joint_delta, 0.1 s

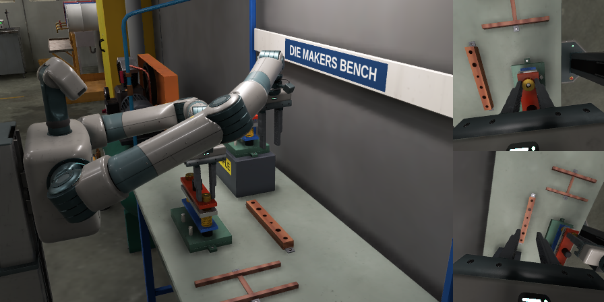R joints 116 16 -95 67 -68 102 -45, 683 -90 323, 0 0 -100, -99 -12 0, 43. L joints 94 5 -77 106 -82 102 -165, 461 -85 176, 0 0 -100, -100 -4 0, 33. Torso joints 668. Base. Camera 90 -1334 832, 31 88 -36, 94 -34 -2

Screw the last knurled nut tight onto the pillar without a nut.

R500500500501500500500500 L501499501499501501496467 B500500500
